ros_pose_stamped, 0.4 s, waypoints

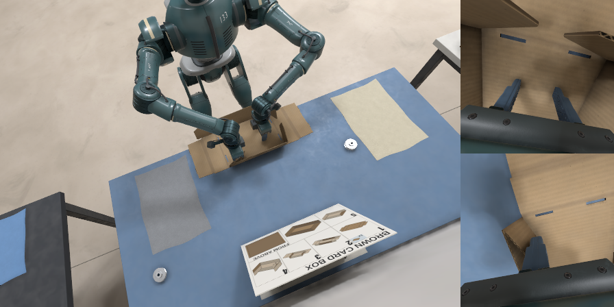R 518 -100 834, 0 0 -100, -100 4 0, 0. L 450 56 795, 0 -1 -100, 100 -4 0, 60. Base. Camera 945 -194 1776, -43 7 -90, 40 91 -11
right_pose: {position: {x: 0.5182, y: -0.1004, z: 0.8336}, orientation: {x: 0.691, y: -0.722, z: 0.000, w: 0.001}}
right_gripper: {position: 0.0000}
left_pose: {position: {x: 0.4497, y: 0.0564, z: 0.7949}, orientation: {x: 0.722, y: 0.691, z: -0.002, w: 0.002}}
left_gripper: {position: 0.0597}
base: {forward: 0.0000, left: 0.0000, turn_left: 0.000}

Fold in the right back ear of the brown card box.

right_pose: {position: {x: 0.5278, y: -0.0948, z: 0.8330}, orientation: {x: 0.692, y: -0.722, z: 0.000, w: -0.001}}
right_gripper: {position: 0.0004}
left_pose: {position: {x: 0.4496, y: 0.0564, z: 0.7880}, orientation: {x: 0.723, y: 0.691, z: -0.004, w: 0.003}}
left_gripper: {position: 0.0598}
